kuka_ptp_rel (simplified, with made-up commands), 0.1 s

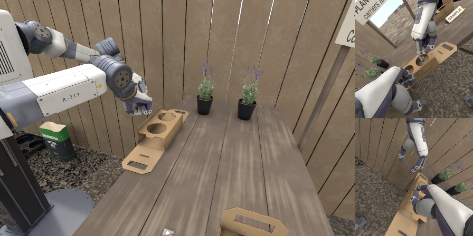R joints 77 15 -79 82 90 -61 -22, 540 92 931, 0 0 -100, 9 100 0, 0, tips 32 78 95, 29 110 122, 5 40 64, -10 38 59, -22 37 54. L joints 31 60 -29 135 48 -85 43, 456 239 941, 0 0 -100, -98 18 0, 46, tips 15 -16 124, 21 -77 125, 4 -77 125, -12 -78 122, -28 -80 109. Torso joints 670. Base. Camera 793 -393 1241, -19 85 -48, 97 23 2

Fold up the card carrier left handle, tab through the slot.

R: PTP_REL {A1 0.02, A2 0.03, A3 -0.01, A4 0.11, A5 -0.04, A6 0.01, A7 0.10}
L: PTP_REL {A1 -2.13, A2 2.59, A3 1.81, A4 -2.11, A5 3.05, A6 6.55, A7 -5.60}
L: GRIP(46.3)
